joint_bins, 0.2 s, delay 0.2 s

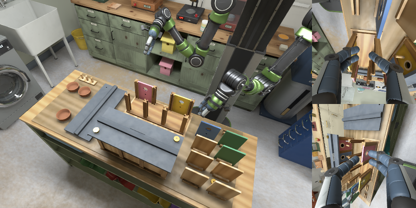R joints 83 2 136 78 -97 125, 309 -543 328, 61 -13 -78, -79 -20 -58, 21, tips 0 -20 145, 12 19 147, -12 19 147. L joints -37 18 108 -6 -86 -139, 491 -133 213, -10 -35 -93, 100 -4 -9, 22, tips 0 20 145, 12 -19 146, -12 -19 146. Torso joints 724. Base. Camera 1091 -156 936, -58 -23 -78, -41 91 4

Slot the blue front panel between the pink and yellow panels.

128 128 128 128 128 128 43 128 128 128 128 128 128 128 128 128 140 125 129 136 130 117 44 128 128 128 128 128 128 128 128 128 128 128 128 128
